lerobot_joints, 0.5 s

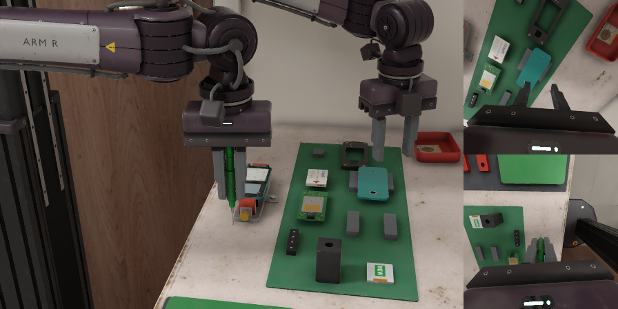R joints -26 7 -13 114 -16 -87 -65, 302 -147 108, 0 0 -100, -99 -11 0, 13. L joints 22 -3 -18 60 -27 -81 -19, 524 75 76, 0 0 -100, 90 44 0, 42. Torso joints 889. Base. Camera 464 -848 496, -20 88 -42, 98 21 -4
{"right_j1.pos": -25.5, "right_j2.pos": 7.2, "right_j3.pos": -13.1, "right_j4.pos": 114.4, "right_j5.pos": -15.9, "right_j6.pos": -87.4, "right_j7.pos": -65.4, "right_grip.pos": 12, "left_j1.pos": 22.0, "left_j2.pos": -2.5, "left_j3.pos": -17.6, "left_j4.pos": 60.3, "left_j5.pos": -27.3, "left_j6.pos": -81.0, "left_j7.pos": -19.3, "left_grip.pos": 38, "t1.pos": 889.2, "forward.pos": 0.0, "left.pos": 0.0, "turn_left.pos": 0.0}

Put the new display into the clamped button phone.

{"right_j1.pos": -25.6, "right_j2.pos": 7.2, "right_j3.pos": -13.0, "right_j4.pos": 114.5, "right_j5.pos": -16.0, "right_j6.pos": -87.4, "right_j7.pos": -65.4, "right_grip.pos": 0, "left_j1.pos": 22.1, "left_j2.pos": -2.6, "left_j3.pos": -17.6, "left_j4.pos": 60.1, "left_j5.pos": -27.2, "left_j6.pos": -80.9, "left_j7.pos": -19.2, "left_grip.pos": 38, "t1.pos": 889.2, "forward.pos": 0.0, "left.pos": 0.1, "turn_left.pos": -2.6}
